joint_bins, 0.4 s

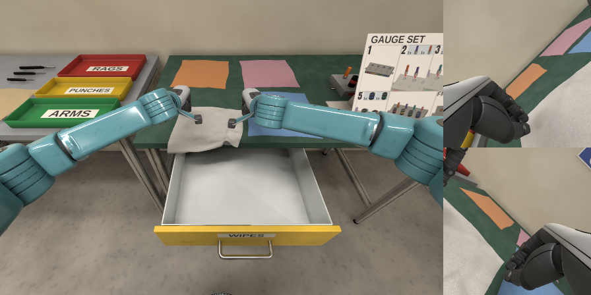R joints 85 25 -90 88 18 -60 80, 672 -83 909, 39 4 -92, 92 7 39, 0, tips 15 37 125, 21 50 125, 4 55 126. L joints 73 27 -71 87 15 -59 64, 687 115 910, 39 -2 -92, -92 6 -39, 1, tips 15 -37 125, 21 -52 126, 4 -54 125. Torso joints 258. Base. Head 0 49. Camera 162 -3 1310, 66 0 -75, 0 -100 0

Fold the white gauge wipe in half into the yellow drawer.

128 131 128 133 127 126 129 0 129 144 122 126 118 124 129 123 126 128 128 128 132 127 125 129 0 129 118 125 127 134 126 128 132 127 128 150 146 128 128 128
